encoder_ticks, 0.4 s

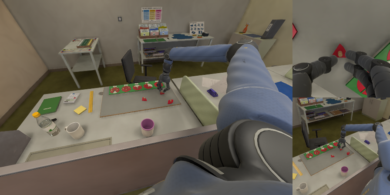R joints 100 68 -115 87 -71 4 92, 743 -659 54, 7 2 -100, 96 29 7, 15, tips 0 -20 176, 15 18 178, -15 18 178. Torso joints 644. Base. Head -34 42. Camera 125 -55 716, 62 -41 -67, -55 -83 0
3187,2821,740,3037,1244,2096,3100,15,0,-20,176,15,18,178,-15,18,178,644,0,0,2048,1666,2523

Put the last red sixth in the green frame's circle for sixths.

3172,2820,741,3035,1260,2091,3099,5,0,-16,176,15,13,178,-15,13,178,644,0,0,2048,1668,2522
